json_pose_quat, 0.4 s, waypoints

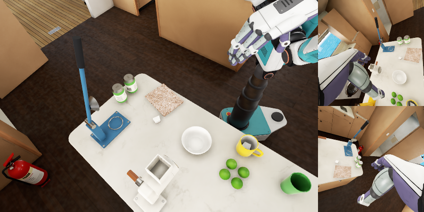R 447 51 568, 0 0 -100, 100 0 0, 93, tips 15 -10 122, 21 103 119, 4 105 123, -13 105 119, -28 101 98. L 417 474 602, 0 0 -100, -100 0 0, 93, tips 15 10 122, 21 -103 119, 4 -105 123, -13 -106 119, -28 -101 98. Camera 636 809 918, 4 -56 -83, -99 7 -10
{"right": {"position": [0.447, 0.051, 0.568], "rotation": [0.000, -0.707, -0.707, 0.000], "gripper": 0.093, "thumb": [0.015, -0.010, 0.122], "index": [0.021, 0.103, 0.119], "middle": [0.004, 0.105, 0.123], "ring": [-0.013, 0.105, 0.119], "little": [-0.028, 0.101, 0.098]}, "left": {"position": [0.417, 0.474, 0.602], "rotation": [0.000, -0.707, 0.707, -0.001], "gripper": 0.093, "thumb": [0.015, 0.010, 0.122], "index": [0.021, -0.103, 0.119], "middle": [0.004, -0.105, 0.123], "ring": [-0.013, -0.106, 0.119], "little": [-0.028, -0.101, 0.098]}}

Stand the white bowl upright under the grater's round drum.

{"right": {"position": [0.448, 0.051, 0.613]}, "left": {"position": [0.417, 0.474, 0.647], "rotation": [0.000, -0.707, 0.707, 0.000]}}
